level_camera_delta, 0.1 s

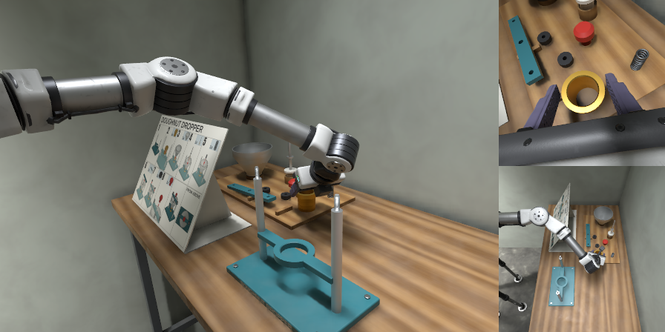R 127 331 777, -20 65 74, 97 0 26, 65. Base. Camera 399, -3 31 95, 100 8 0

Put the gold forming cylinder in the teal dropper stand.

R500500500500500500483
